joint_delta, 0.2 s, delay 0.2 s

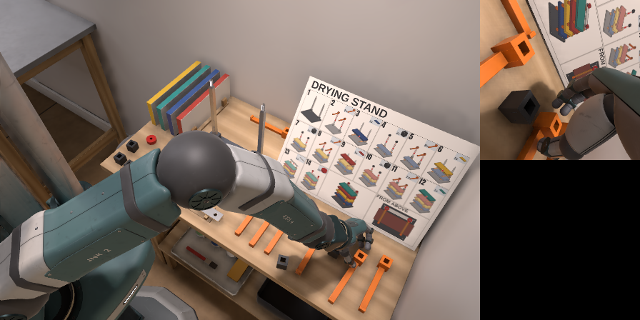R joints -52 54 95 -15 -44, 476 507 30, 50 -4 -87, 8 100 0, 45, tips 15 17 124, 24 77 125, 6 77 125. Torso joints 612. Base. Camera 441 39 874, -34 51 -79, 82 57 1

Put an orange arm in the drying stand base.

R503510493496498501t500500500i500500500m500500500 B500500500
